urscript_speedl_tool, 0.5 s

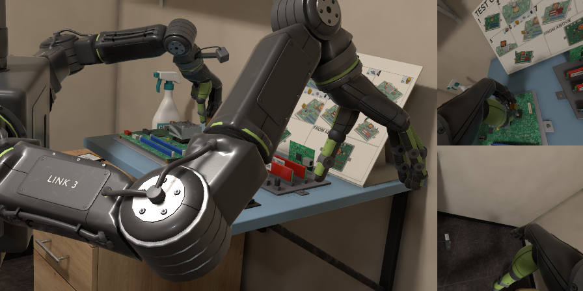R 208 259 789, 0 100 0, 99 0 13, 96, tips 15 -12 123, 21 106 124, 4 106 125, -13 107 122, -28 104 102. L -1 377 1503, 1 100 -1, -54 0 -84, 4, tips 15 -36 124, 24 -59 125, 6 -51 124, -10 -43 56, -22 -42 51. Base. Camera 1253, 2 28 96, 100 -7 0

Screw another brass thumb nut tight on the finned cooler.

speedl(in_tool([0.000, 0.000, 0.000, 0.00, 0.00, 0.00]), a=5) # right
rq_move(0) # right
set_thumb([0.000, 0.000, 0.000]) # right
set_index([0.000, 0.000, 0.000]) # right
set_middle([0.000, 0.000, 0.000]) # right
set_ring([0.000, 0.000, 0.000]) # right
set_little([0.000, 0.000, 0.000]) # right
speedl(in_tool([-0.027, 0.002, 0.043, 0.01, 0.00, -0.14]), a=5) # left
rq_move(255) # left
set_thumb([0.001, 0.008, 0.002]) # left
set_index([0.001, -0.002, 0.000]) # left
set_middle([0.000, -0.005, 0.003]) # left
set_ring([0.000, 0.000, 0.000]) # left
set_little([0.000, 0.000, 0.000]) # left
set_base([0.000, 0.000, 0.000])
